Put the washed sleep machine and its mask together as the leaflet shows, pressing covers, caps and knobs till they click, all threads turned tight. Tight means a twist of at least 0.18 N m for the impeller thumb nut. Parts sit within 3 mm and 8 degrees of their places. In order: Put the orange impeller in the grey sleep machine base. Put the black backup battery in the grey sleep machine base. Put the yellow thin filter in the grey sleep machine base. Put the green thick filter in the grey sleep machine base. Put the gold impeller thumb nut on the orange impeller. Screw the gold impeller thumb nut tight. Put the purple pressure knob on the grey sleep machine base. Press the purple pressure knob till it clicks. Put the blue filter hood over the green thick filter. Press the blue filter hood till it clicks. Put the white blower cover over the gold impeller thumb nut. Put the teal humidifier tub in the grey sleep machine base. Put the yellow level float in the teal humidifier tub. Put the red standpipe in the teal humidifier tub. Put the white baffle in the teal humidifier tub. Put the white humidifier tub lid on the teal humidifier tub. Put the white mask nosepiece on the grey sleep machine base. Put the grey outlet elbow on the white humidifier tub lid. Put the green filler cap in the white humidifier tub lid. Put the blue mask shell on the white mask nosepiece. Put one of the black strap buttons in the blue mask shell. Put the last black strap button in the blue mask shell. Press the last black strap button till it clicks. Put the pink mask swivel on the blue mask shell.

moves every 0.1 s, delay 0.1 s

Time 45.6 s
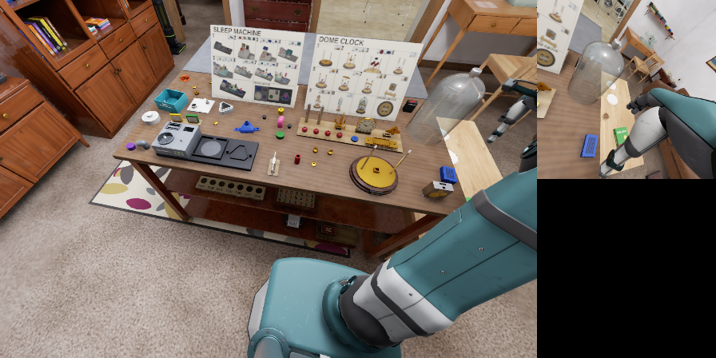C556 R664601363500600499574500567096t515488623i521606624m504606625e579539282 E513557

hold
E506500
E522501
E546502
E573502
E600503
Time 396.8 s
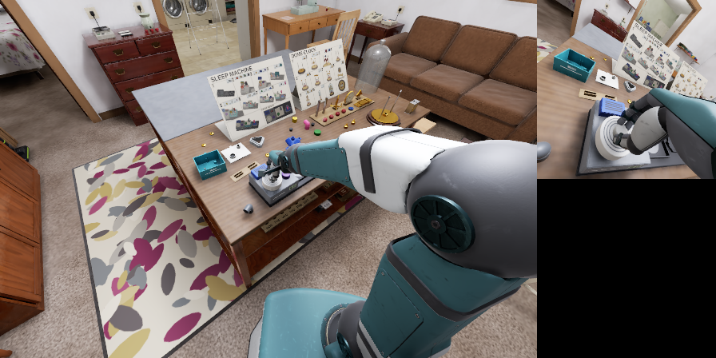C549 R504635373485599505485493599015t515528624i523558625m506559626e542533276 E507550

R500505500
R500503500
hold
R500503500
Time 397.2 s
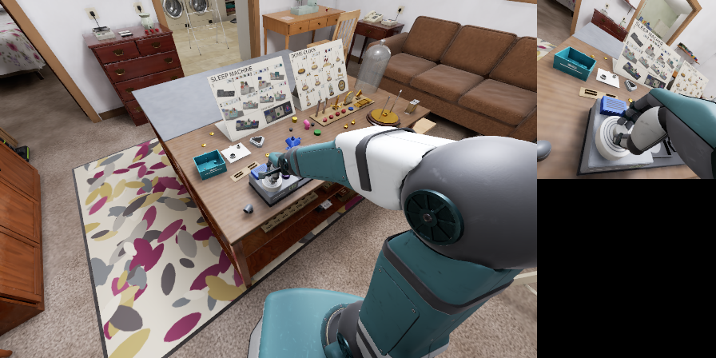C549 R504637373485599505485493599015t515528624i523558625m506559625e542533277 E507550

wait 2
R500504500
R500505500
R500507500
R500510500
R500513499
R500515499t504535485i497485493m499483491
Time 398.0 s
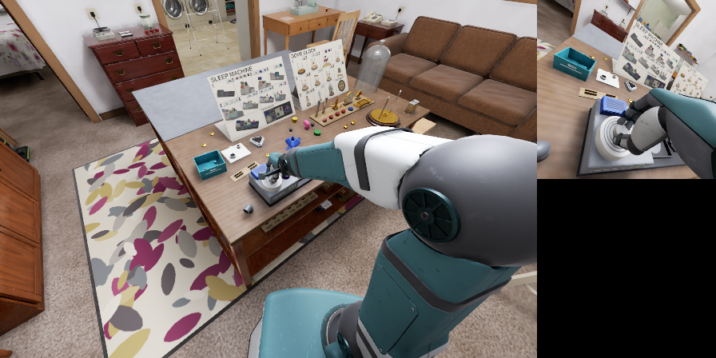C549 R504637374485599506485492599015t515528624i523558625m506559625e542534278 E507550

R500515500
R500516500
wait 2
R500514500
R500513500
R500509499
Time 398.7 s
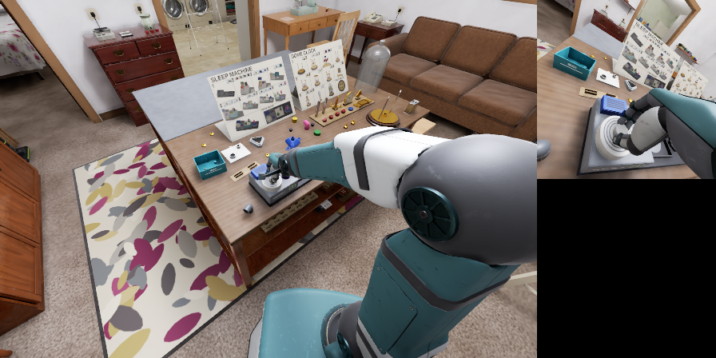C549 R504637374485599505485492599016t515528624i523558625m507559625e542534278 E507550

R500506499
R500502499
R500499499
R500497499
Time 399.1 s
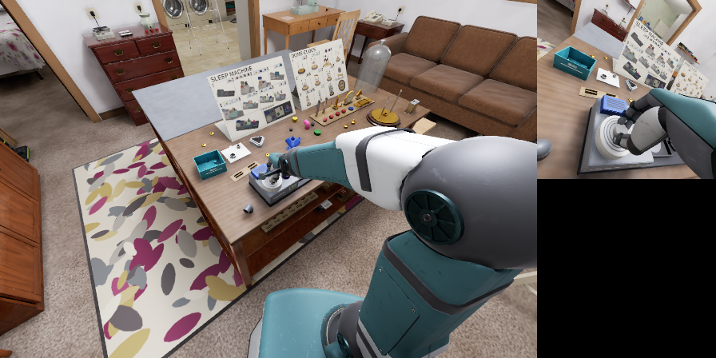C549 R505637373485599505485493599016t515528624i523558625m507560625e542533277 E507550

R500496499
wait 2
Rt502518495i499491497m499490496
Rt500499500i500499500m500499500
R500497499t500498500i500502500m500502500
Rt500496500i500504500m500504500
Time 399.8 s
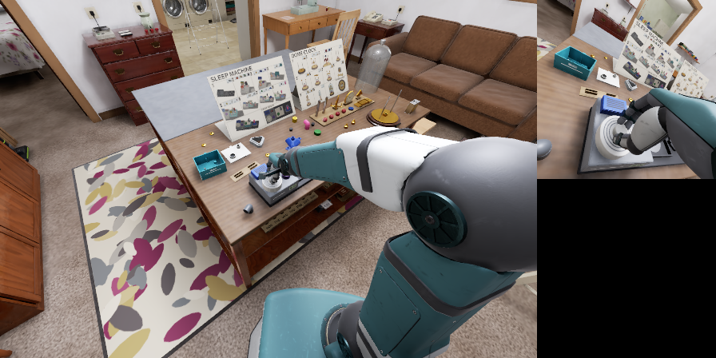C549 R505637373485599504485493599017t515528624i524559625m507561626e542533276 E507550

Rt500492500i500510500m500512499
Rt500494500i500511500m500512498
Rt500497500i500508500m500507499
Rt500501500i500503500m499501500
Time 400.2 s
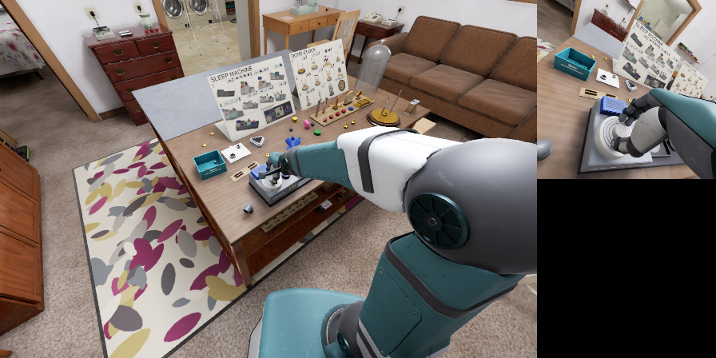C549 R505636373485599505485493599034t515521624i524569625m507571625e542533276 E507550

hold
R500499500
R500495500m500499500
R501489500
R501484500
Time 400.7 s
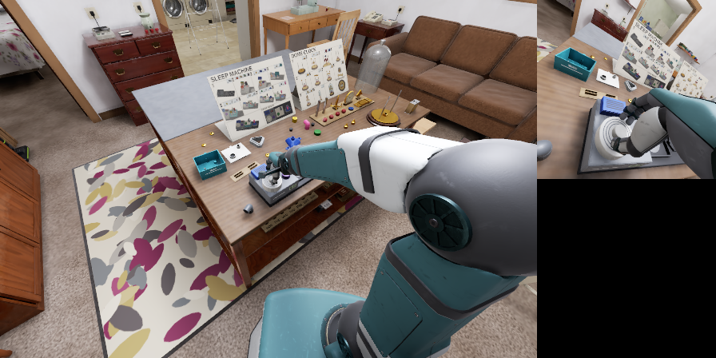C549 R504635373485599505485493599035t515522624i524572625m506572625e542533275 E507550

R500480500
R500480500
R500484499
R500490500
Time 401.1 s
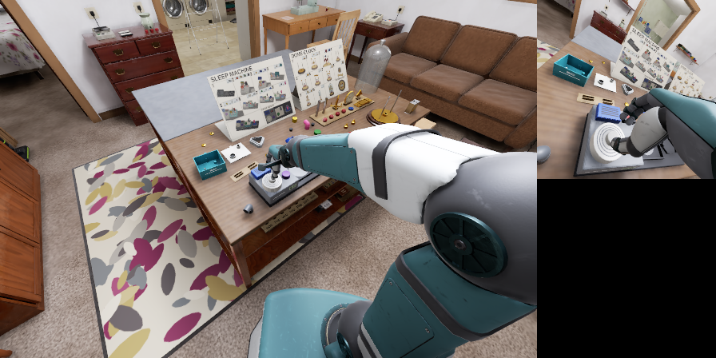C549 R505628373485599505485493599035t515522624i524572625m506572625e544532271 E507550

hold
hold
hold
Rt500499501i500502501
Rt500492502i500510502m500505501
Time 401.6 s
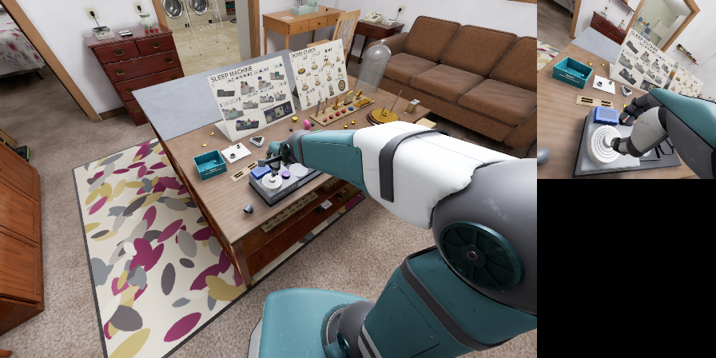C549 R505625373485599505485493599035t515522624i524572625m506572625e544532269 E507550

Rt500480502i499520502m499517502
Rt500473500i497528499m498527501
Rt500474497m498528499
Ri498513497
